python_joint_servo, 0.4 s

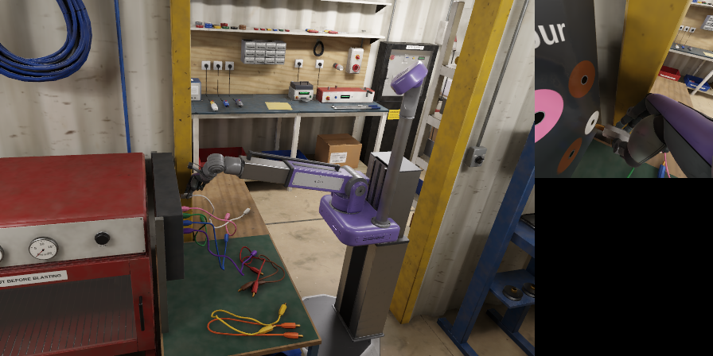R joints -4 103 189 -33 -82 103, 804 -42 291, 45 11 -89, -1 -99 -12, 15, tips 16 32 122, 23 62 122, 6 62 123, -8 29 64, -17 31 56. Torso joints 703. Base. Camera 955 1485 1157, -28 -85 -45, -96 28 8
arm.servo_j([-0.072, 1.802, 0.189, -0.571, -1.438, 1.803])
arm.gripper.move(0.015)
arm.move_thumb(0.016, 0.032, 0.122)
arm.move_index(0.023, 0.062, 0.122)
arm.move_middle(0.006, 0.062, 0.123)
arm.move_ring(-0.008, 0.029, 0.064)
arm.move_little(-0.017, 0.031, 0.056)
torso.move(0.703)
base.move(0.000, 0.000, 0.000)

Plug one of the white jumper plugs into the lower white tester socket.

arm.servo_j([-0.070, 1.802, 0.189, -0.570, -1.438, 1.801])
arm.gripper.move(0.000)
arm.move_thumb(0.020, 0.059, 0.108)
arm.move_index(0.021, 0.047, 0.118)
arm.move_middle(0.005, 0.048, 0.116)
arm.move_ring(-0.008, 0.029, 0.062)
arm.move_little(-0.017, 0.031, 0.058)
